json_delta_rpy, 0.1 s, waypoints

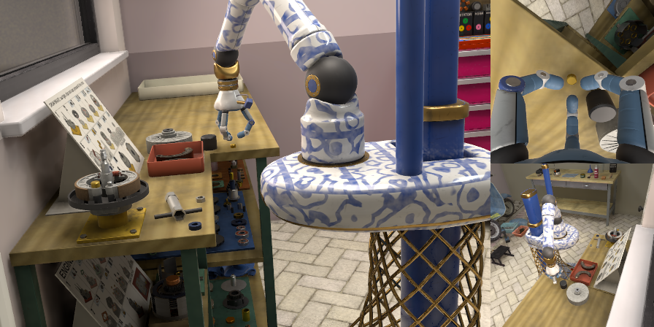R 266 -437 828, 0 1 -100, 100 8 0, 27, tips 0 -22 133, 18 11 133, -18 11 133. Camera 325 1209 1225, -5 -96 -28, -99 8 -7

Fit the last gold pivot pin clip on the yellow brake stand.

{"arm": {"position": {"x": 1.2, "y": -1.2, "z": -4.9}, "rotation": {"roll": -0.5, "pitch": -0.1, "yaw": 0.1}, "thumb": {"thumb_x": 0.0, "thumb_y": -0.7, "thumb_z": 0.1}, "index": {"index_x": 0.1, "index_y": 0.0, "index_z": -0.1}, "middle": {"middle_x": -0.1, "middle_y": -0.3, "middle_z": -0.1}}}
